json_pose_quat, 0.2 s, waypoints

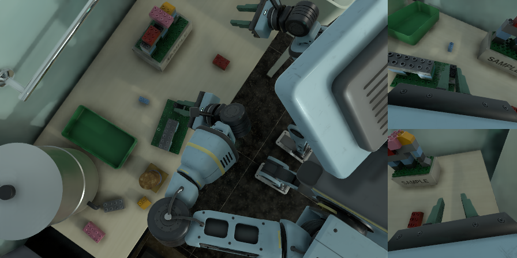R 549 -187 81, 80 15 -58, 18 -98 0, 41. L 539 149 64, 77 19 -61, 24 -97 0, 15. Base. Camera 409 249 1014, 6 -7 -100, -83 -56 -1
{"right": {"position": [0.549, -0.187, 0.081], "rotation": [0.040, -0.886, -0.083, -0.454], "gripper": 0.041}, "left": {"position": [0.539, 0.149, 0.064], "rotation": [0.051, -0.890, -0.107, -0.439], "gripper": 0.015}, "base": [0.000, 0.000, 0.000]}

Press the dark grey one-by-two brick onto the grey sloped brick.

{"left": {"position": [0.537, 0.152, 0.060], "rotation": [0.052, -0.890, -0.108, -0.440], "gripper": 0.000}}
